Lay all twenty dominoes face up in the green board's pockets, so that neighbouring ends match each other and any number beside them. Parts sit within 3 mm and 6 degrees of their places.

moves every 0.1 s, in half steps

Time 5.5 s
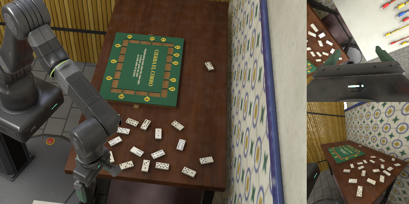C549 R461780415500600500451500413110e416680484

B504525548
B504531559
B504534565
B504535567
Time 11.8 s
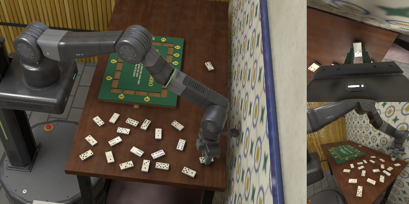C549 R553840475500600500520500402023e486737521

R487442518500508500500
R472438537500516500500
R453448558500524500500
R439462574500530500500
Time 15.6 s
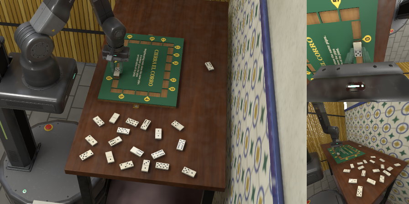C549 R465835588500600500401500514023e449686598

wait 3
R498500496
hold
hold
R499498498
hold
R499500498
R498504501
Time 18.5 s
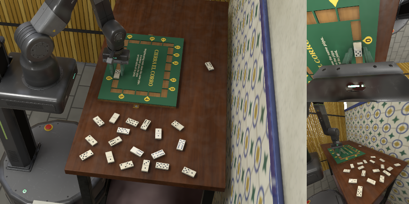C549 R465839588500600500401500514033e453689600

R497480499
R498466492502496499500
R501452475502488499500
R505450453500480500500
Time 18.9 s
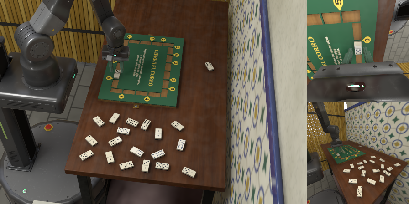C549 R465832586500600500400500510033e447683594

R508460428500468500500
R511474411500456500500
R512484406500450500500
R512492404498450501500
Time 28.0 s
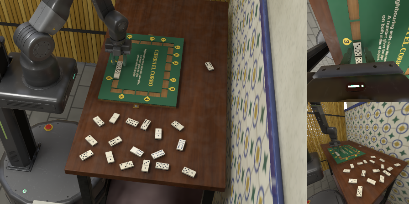C549 R467836601500600500599500486038e446688606

R504450473
R511450447
R519460418
R522476399
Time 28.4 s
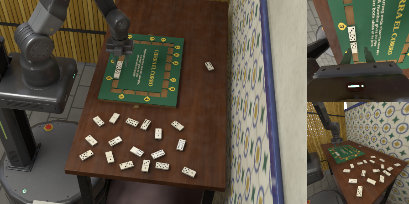C549 R470827587500600500599500486038e443680593

R523488392500502500500
R525494391
R525496391
R525498391
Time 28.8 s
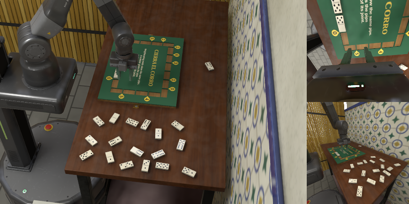C549 R475825567500600501599500485038e448679576

R524500389
R524502389
R525502391497502499500
R525500391
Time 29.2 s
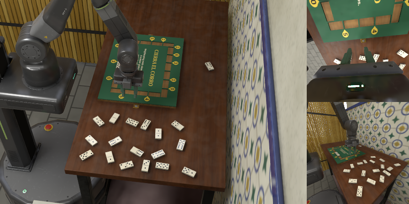C549 R480826540500600500599500485038e452680559

R525500391
R523500392
R524500393500502500500
R526500392
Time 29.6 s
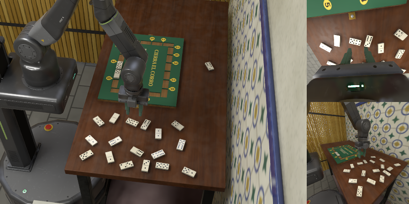C549 R486825516500600501599500484038e454683544

R525500391
R523498392
R524500393
R523502396497502499500
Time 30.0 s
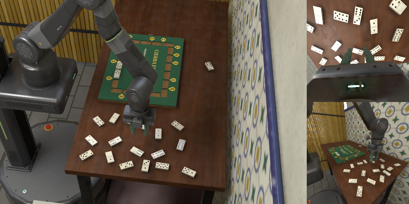C549 R491826492500600501599500483038e456688529

R521508401
R520516411
R517528424
R513538442
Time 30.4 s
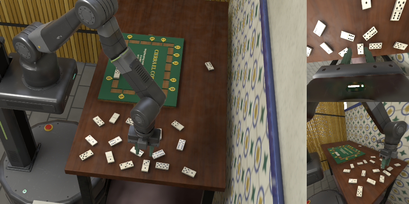C549 R495831473500600500599500483038e459697517

R509546461
R503544480
R501538493
R500528500
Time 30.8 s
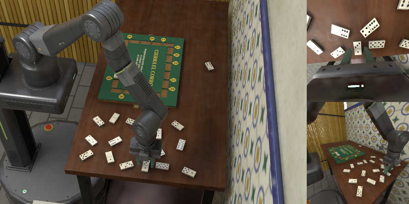C549 R496840468500600500599500483038e463705511

R499518503
R499508503
R498502501500502500500
R498500501
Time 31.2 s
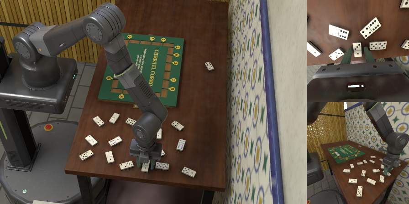C549 R496842468500600500598500482038e464707510

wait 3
R499498503
R498498505
hold
hold
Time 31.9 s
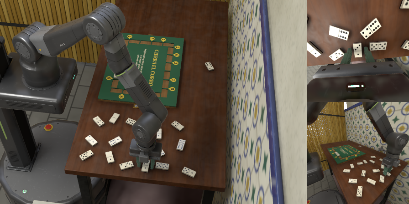C549 R496842469500600500598500482038e464707511

hold
R499498503500500500477
hold
hold
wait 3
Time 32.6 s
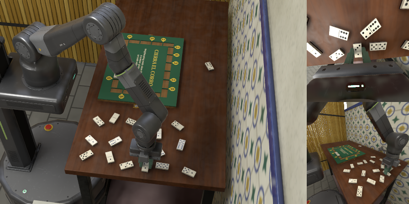C549 R496842469500600500598500482023e464707511

R498490501
R498476501
R497458508500504500500
R496442522500514500500
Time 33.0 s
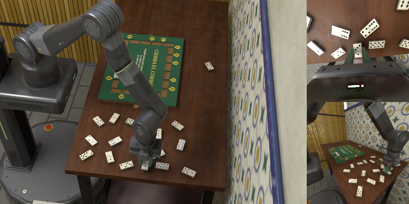C549 R496838469500600500598500481023e462704512

R489440548500530500500
R484448578500546500500
R480462598500556500500
R478478606500560500500
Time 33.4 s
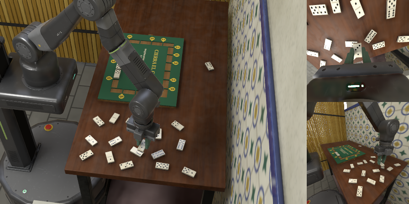C549 R493827485500600500587500451023e457692524

R477490608500564500500
R477494608500566500500
R477496608502564499500
R477500608502564499500
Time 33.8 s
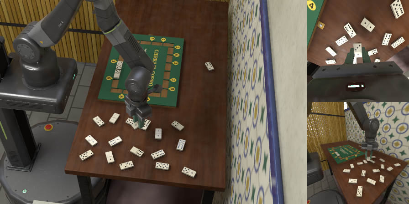C549 R489825508500600499554499416023e455685538

R477500608501566502500
R478498610501566502500
R478498610502566499500
R477498608502566499500
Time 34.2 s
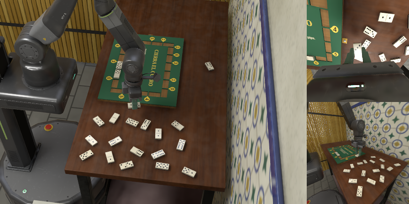C549 R484826533500600499507500400023e454682553

R478498606502566499500
R479500608502564499500
R477500608500564500500
R478498610500566500500
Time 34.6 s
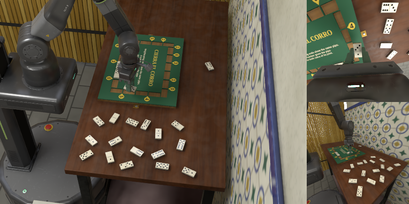C549 R480826556500600499459499409023e451680569

R477498608502566499500
R479500608502566499500
R479500608503566501500
R480500609503566501500
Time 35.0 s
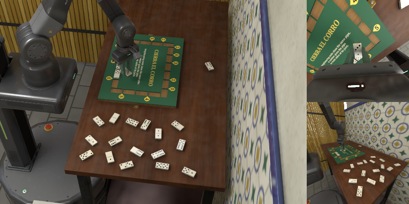C549 R475825580500600499420499440023e446679585

R480500607502564499500
R480502600502564499500
R481506591502564499500
R486512582503562501500
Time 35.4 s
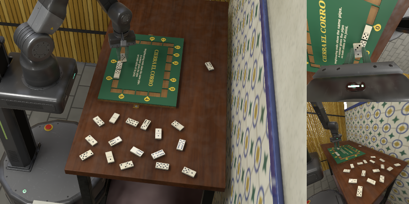C549 R471826602500600500401500484023e440680599

R487518567501550502500
R489524553500536500500
R491528536502522499500
R497530520
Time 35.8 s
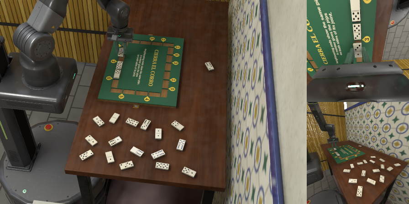C549 R468832614500600500401500513023e439685609

R499524507
R498516501500500500500
R499508498
hold
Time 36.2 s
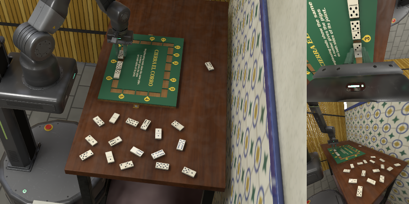C549 R468836616500600500401500514023e442689612

R499500498
hold
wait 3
R500498496
hold
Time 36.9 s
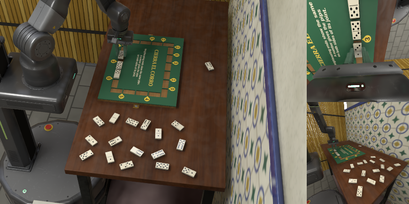C549 R469836615500600500401500513023e442689612

hold
hold
R498504496
R497510495
R497512495
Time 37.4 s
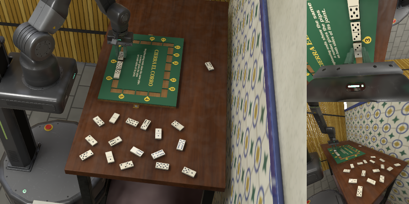C549 R468837615500600500401500513023e443689612

R498510496
R499510498
R500508500
hold
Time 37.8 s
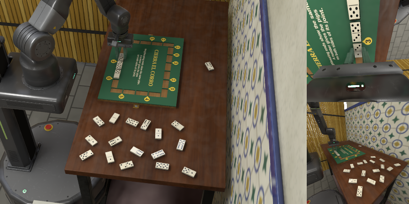C549 R468839615500600500401500514023e444691613

hold
R499500498500500500515
hold
hold
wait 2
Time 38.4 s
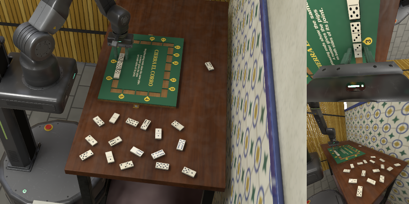C549 R468840615500600500401500514038e444691614

hold
R499496498
R499484498
R497470495
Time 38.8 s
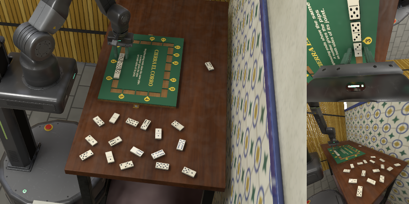C549 R469837615500600500401500514038e444690613

R494454480500496500500
R492446462500492500500
R485454436500486500500
R479470412500480500500
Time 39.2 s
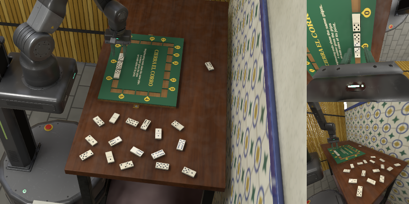C549 R466827604500600500400500505038e438682603

R478482401500478500500
R479490398500476500500
R478494396500476500500
R478498396500476500500
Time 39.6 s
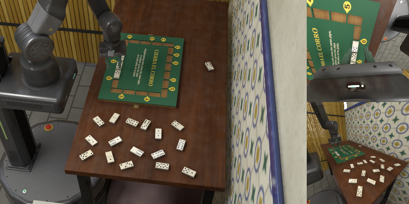C549 R461825582500600501401500487038e440677590

R478500396499474498500
R478500399497474499500
R478500399498474501500
R479500398500474500500
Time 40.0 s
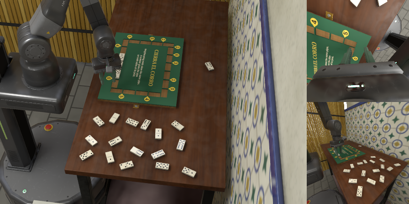C549 R456826559500600501405500468038e444676575

R478500396500476500500
R478500396497476499500
R480506400497474499500
R480512404498474501500
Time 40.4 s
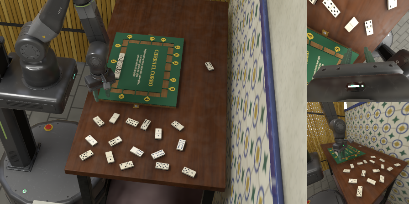C549 R452827538500600501413500451038e447677556

R482524413498478501500
R485534427498480501500
R491544448500482500500
R495548469500488500500
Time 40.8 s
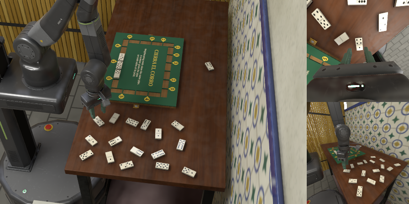C549 R449835524500600501421500439038e453683540

R499544485
R498534496497498499500
R497524499
R498516501
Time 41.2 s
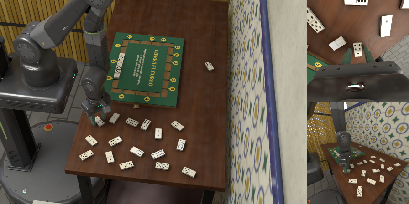C549 R449842522500600500422500437038e462692535

hold
hold
hold
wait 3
R499500503
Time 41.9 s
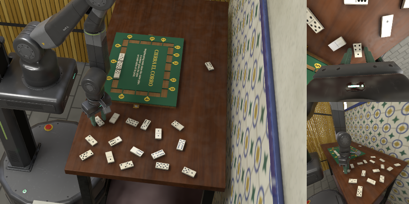C549 R449842522500600500422500437038e463693534

hold
hold
hold
R498498501500500500477
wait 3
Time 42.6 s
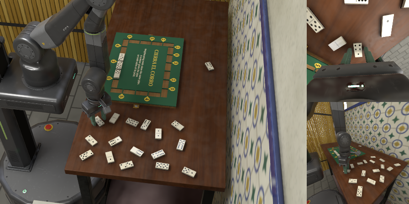C549 R449842523500600500422500437028e463693535

hold
hold
R498492501
R498478501
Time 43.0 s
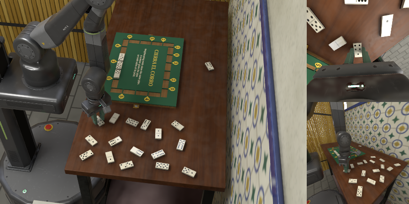C549 R449841523500600500422500438023e463692535

R499460507500494500490
R503444519500484500500
R507440544500472500500
R512450572500456500500
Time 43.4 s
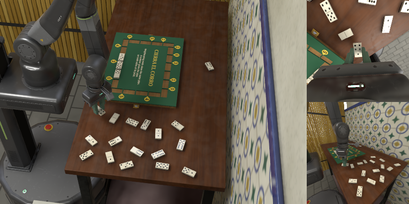C549 R450829529500600500433500426023e452681544

R516466593500444500500
R519478603500440500500
R520488604503438501500
R520496604503436501500
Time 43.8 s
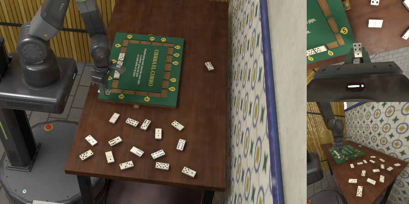C549 R455825551500600500473499404023e446676565

R520500604502436499500
R520500604502436499500
R520500604502436499500
R520502604502434499500
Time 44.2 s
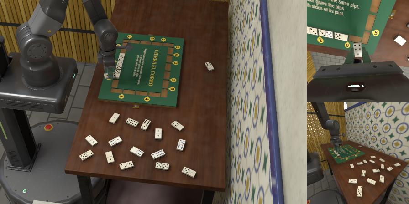C549 R459825574500600499522499402023e442676582

R519502603501434502500
R522500604501436502500
R522500604502436499500
R519500603502436499500
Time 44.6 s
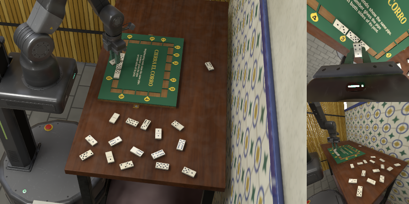C549 R464825597500600499566499425023e437678596

R520500600503436501500
R519502598501438502500
R517508590500440500500
R516512579502442499500
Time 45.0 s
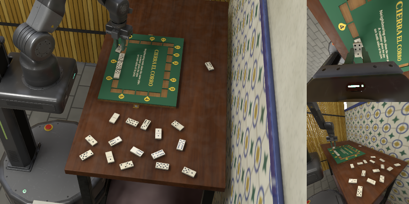C549 R468827618500600499593500463023e435682606

R513518565502450499500
R510524551502464499500
R507528535502480499500
R503530519500492500500
